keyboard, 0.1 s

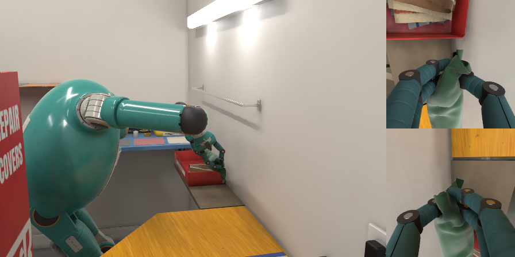R 102 409 1439, 51 85 12, -83 52 -18, 0, tips 0 -8 146, 12 4 146, -12 5 147. L 62 410 1619, 51 85 11, 83 -52 18, 0, tips 0 8 146, 12 -6 147, -12 -7 147. Base. Camera 1276, 0 18 98, 100 0 0

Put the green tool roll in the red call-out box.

B 1 4 0.2
